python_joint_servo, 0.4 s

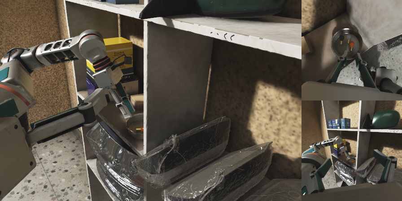R joints 81 14 -36 132 -125 70 -4, 341 107 368, 6 100 -7, 97 -4 22, 144. L joints 90 124 -61 133 -103 94 -18, 331 560 99, 45 -2 -89, -4 -100 1, 29. Torso joints 240. Camera 536 -194 539, -14 88 -45, 99 17 2
right.servo_j([1.409, 0.236, -0.626, 2.296, -2.179, 1.219, -0.070])
right.gripper.move(0.144)
left.servo_j([1.568, 2.159, -1.061, 2.317, -1.803, 1.648, -0.319])
left.gripper.move(0.029)
torso.move(0.240)

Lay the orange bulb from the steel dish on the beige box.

right.servo_j([1.408, 0.236, -0.626, 2.296, -2.178, 1.218, -0.071])
left.servo_j([1.561, 2.150, -1.091, 2.324, -1.822, 1.617, -0.293])
